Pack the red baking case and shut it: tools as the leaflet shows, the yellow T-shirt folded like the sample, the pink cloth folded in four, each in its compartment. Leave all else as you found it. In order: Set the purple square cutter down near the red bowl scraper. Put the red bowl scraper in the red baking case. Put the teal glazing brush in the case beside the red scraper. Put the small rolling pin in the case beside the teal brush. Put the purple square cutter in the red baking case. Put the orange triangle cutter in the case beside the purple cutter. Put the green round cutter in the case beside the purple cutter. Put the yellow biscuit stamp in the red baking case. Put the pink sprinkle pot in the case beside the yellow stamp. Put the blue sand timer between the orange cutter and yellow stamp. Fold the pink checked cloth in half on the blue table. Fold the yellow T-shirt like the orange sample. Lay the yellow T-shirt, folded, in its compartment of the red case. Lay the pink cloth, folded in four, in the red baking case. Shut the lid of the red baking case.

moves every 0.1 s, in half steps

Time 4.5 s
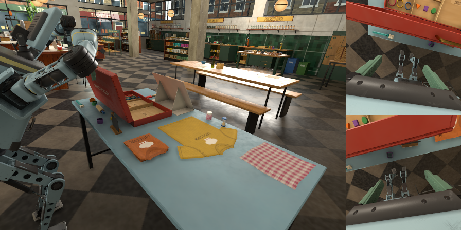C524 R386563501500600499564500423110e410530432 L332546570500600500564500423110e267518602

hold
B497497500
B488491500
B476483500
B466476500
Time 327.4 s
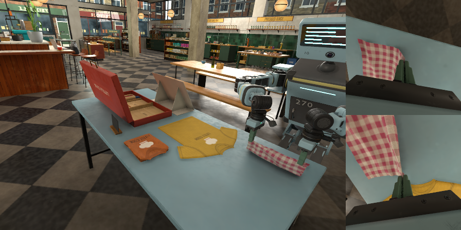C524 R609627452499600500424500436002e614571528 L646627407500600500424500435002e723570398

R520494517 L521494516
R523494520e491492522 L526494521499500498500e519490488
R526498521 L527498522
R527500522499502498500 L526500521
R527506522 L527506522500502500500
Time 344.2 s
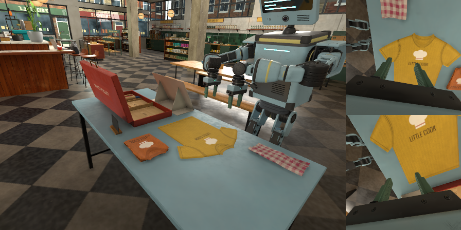C524 R567594534501600500413501450061e575549609 L593594488501600500413501451061e659536449

hold
hold
hold
hold
hold
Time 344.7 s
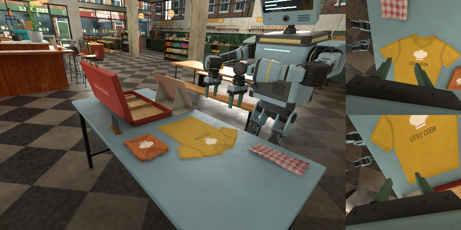C524 R567594534501600500413501451061e576549609 L593594488501600500413501451061e659536449

hold
R497504499500500500497 L499504498
R492516502501498502500 L501514497500498500500
R485530505504494503500 L504526494500496500497
R476546510506492504500 L505542488500494500500
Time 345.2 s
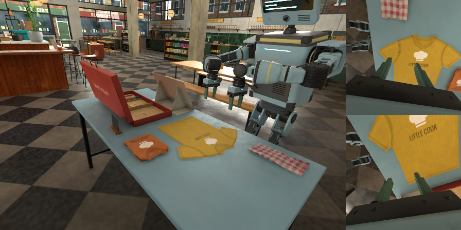C524 R565598534500600501414501449058e576550609 L593597488501600500414501449058e659538449

R468556512504490504497 L506552486500492500500
R464560513505490506500 L506556486500492500500
R462560517507490505497 L504556487498492501497
R462556519507490505500 L504556487499492503500
R463556521507490505500 L504556487501492502500
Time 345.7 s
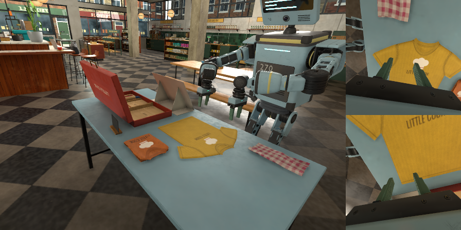C524 R555614539495600508419501441052e578554608 L595612484500600500418500443055e662545449

R463554521505490506500 L502556490500492500500
R462554522505490506500 L500556491498492501496
R457552526 L499558494500492500500
R458548528501498502497 L499558494500492500500
R458546532500500500497 L497558495
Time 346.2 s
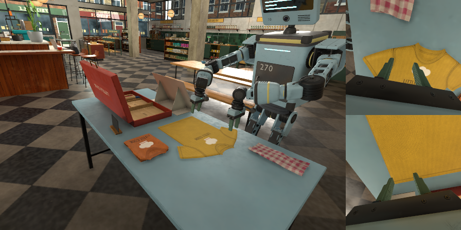C524 R544628545491599511423500436049e579558608 L595628481501600500422501437051e663553451

R458548532 L496556497500498500500
R463552530 L496556496
R470552524 L496554496
R479544515 L498544496
R488532508 L499530498
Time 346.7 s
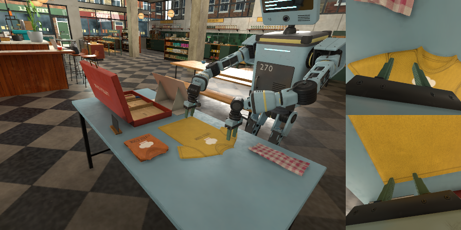C524 R535642552492599511423501436049e582563605 L594642480501600500423501436051e661560457

R494516505 L500514500
L500504500
hold
hold
hold
R500504500 L500504500
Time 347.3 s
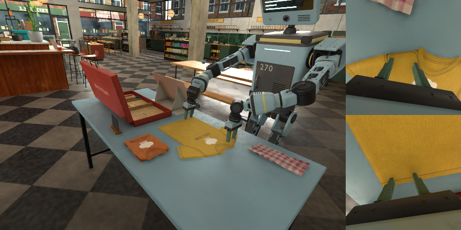C524 R534644553492599511423500436049e582564605 L594644480500600500423500436051e661561457

R498508501 L500510500
R497512499 L500512500
R497512499 L499510498
R498510501 L500508500
R498508501 L501508502
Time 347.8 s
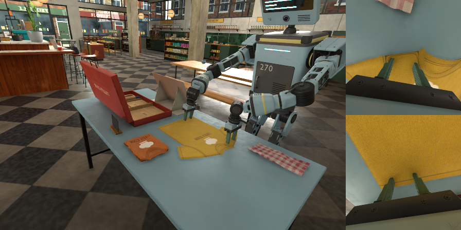C524 R534647553492599511423500436049e583565603 L594647480500600500423500436051e661562458

R498506501 L498508501
R498506501 L498508501500500500497
R500508500 L500510500500500500490
L500510500500500500505
L503508501500500500509
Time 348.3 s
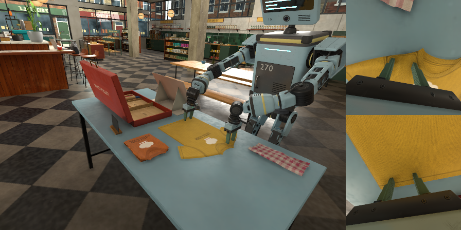C524 R534647553492599510423500436049e584565602 L593648480500600500423500436051e661562459

R498508501
hold
R498506501501500502493 L502508499499500498490
L502506499499500498490
R498506501 L501506497500500500504
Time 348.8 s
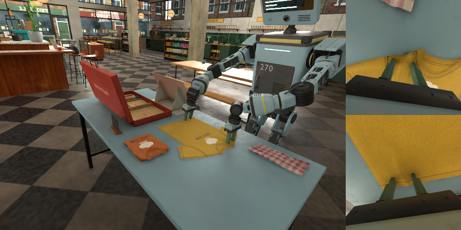C524 R534647553491599511423500436043e583565602 L594648481500600500423500436041e661562459

hold
R498504501500500500495 L502506499499498498494
L502506499
hold
hold
R499506503500500500493 L502506499500500500495
